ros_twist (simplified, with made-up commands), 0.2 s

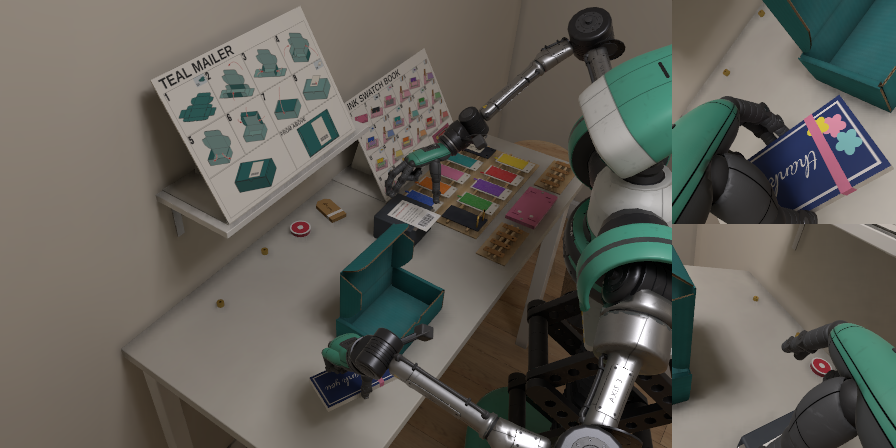R 456 -208 173, 14 41 -90, 91 31 28, 96, tips 15 -13 123, 24 104 125, 6 106 125, -10 40 66, -21 39 59. L 493 295 113, 1 0 -100, -66 75 -1, 70, tips 16 -6 125, 24 -91 125, 6 -91 125, -10 -43 56, -22 -42 51. Base. Camera 341 1016 1112, 19 -74 -64, -97 -23 -1

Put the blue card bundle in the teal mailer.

right_twist: {linear: {x: 0.000, y: 0.000, z: 0.000}, angular: {x: 0.00, y: 0.00, z: 0.00}}
right_gripper: {position: 0.096}
right_thumb: {thumb_x: 0.000, thumb_y: 0.000, thumb_z: 0.000}
right_index: {index_x: 0.000, index_y: 0.000, index_z: 0.000}
right_middle: {middle_x: 0.000, middle_y: 0.000, middle_z: 0.000}
right_ring: {ring_x: 0.000, ring_y: 0.000, ring_z: 0.000}
right_little: {little_x: 0.000, little_y: 0.000, little_z: 0.000}
left_twist: {linear: {x: 0.000, y: 0.000, z: 0.000}, angular: {x: 0.00, y: 0.00, z: 0.00}}
left_gripper: {position: 0.055}
left_thumb: {thumb_x: 0.000, thumb_y: 0.000, thumb_z: 0.000}
left_index: {index_x: 0.000, index_y: 0.000, index_z: 0.000}
left_middle: {middle_x: 0.000, middle_y: 0.000, middle_z: 0.000}
left_ring: {ring_x: 0.000, ring_y: 0.000, ring_z: 0.000}
left_little: {little_x: 0.000, little_y: 0.000, little_z: 0.000}
cmd_vel: {linear: {x: -0.022, y: -0.172}, angular: {z: 0.43}}
